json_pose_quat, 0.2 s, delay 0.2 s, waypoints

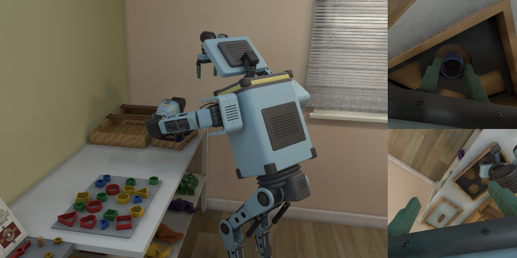R 432 20 411, 0 0 -100, 0 100 0, 110. L 496 178 46, -1 0 -100, 16 99 -1, 36. Base. Camera -1164 1330 841, 75 -57 -35, -60 -80 1
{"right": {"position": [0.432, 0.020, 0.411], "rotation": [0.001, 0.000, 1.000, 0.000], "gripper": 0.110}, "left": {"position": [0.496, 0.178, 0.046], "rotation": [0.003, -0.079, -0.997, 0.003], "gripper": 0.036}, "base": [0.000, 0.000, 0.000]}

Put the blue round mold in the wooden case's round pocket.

{"right": {"position": [0.431, 0.021, 0.411]}, "left": {"position": [0.496, 0.178, 0.042], "rotation": [0.002, -0.079, -0.997, 0.003], "gripper": 0.030}, "base": [0.000, 0.000, -0.001]}
